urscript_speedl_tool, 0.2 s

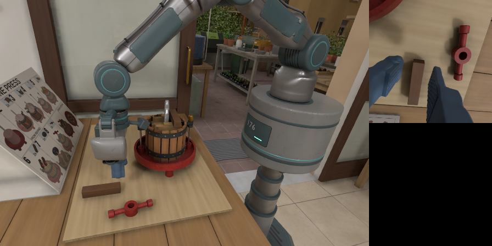R -150 376 442, 2 99 -10, 16 -10 -98, 40. Base. Camera 466, 3 44 90, 100 -7 0

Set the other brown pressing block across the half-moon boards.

speedl(in_tool([-0.056, 0.003, 0.111, -0.05, 0.05, -0.39]), a=5)
rq_move(142)
set_base([0.000, 0.000, 0.00])
